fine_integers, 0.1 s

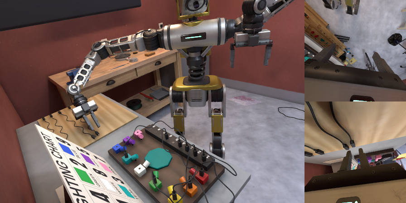R 422 -465 52, 39 54 -75, -81 59 0, 22. L 262 219 260, 0 0 -100, 0 100 0, 110. Base. Camera 1038 44 524, -84 -27 -47, -23 96 -15
42218,-46528,5163,-11219,21935,4249,2175,26173,21856,26004,-2,-31415,-3,11000,0,0,0

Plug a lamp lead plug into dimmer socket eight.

42197,-46529,3801,-10964,21414,4530,2175,26182,21862,26000,0,-31415,0,11000,0,2,4
